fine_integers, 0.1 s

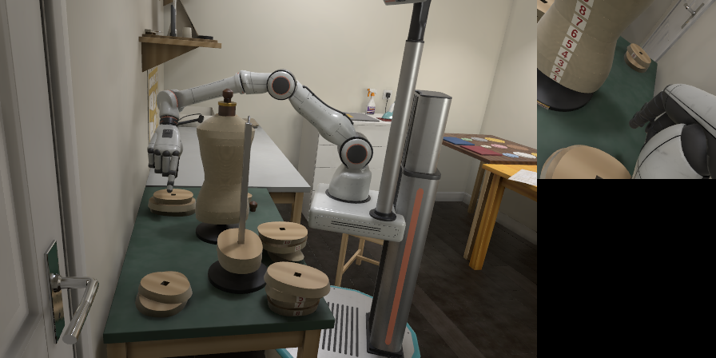R 680 207 126, 0 0 -100, -32 95 0, 91, tips 21 -10 177, 21 143 178, 9 61 105, -14 57 94, -30 56 85. Base. Camera 102 1449 608, 17 -93 -32, -97 -21 8
68036,20731,12630,5084,-30979,-65,9127,2100,-1031,17678,2103,14303,17789,864,6148,10495,-1430,5727,9386,-3046,5568,8473,0,0,0

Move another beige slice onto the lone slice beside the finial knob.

68801,18496,10221,5360,-30965,-239,9179,2118,-1093,17687,2104,14307,17816,920,6178,10464,-1398,5769,9356,-3002,5574,8489,-25,13,0
